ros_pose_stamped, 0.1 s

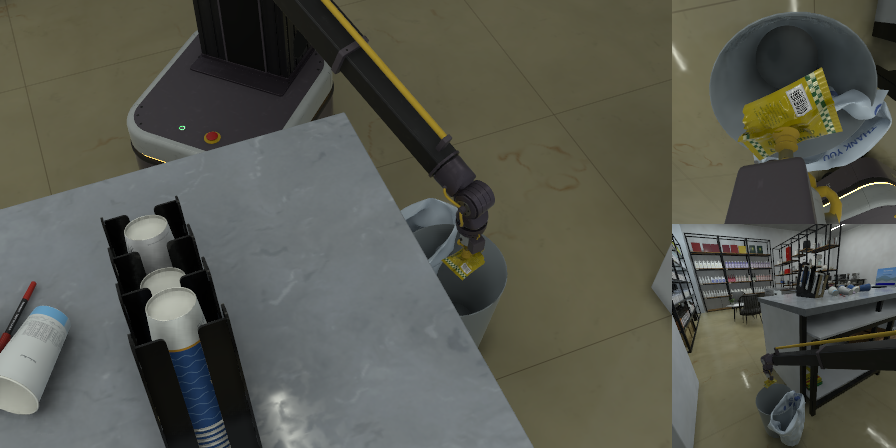R 429 863 402, 0 0 -100, 76 -65 0, 0. Camera 1645 1105 2021, -57 -27 -78, -41 91 -2
pose: {position: {x: 0.4286, y: 0.8630, z: 0.4019}, orientation: {x: -0.907, y: -0.421, z: -0.002, w: 0.001}}
gripper: {position: 0.0000}

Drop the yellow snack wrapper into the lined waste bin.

pose: {position: {x: 0.4286, y: 0.8630, z: 0.3778}, orientation: {x: -0.907, y: -0.421, z: -0.001, w: 0.001}}
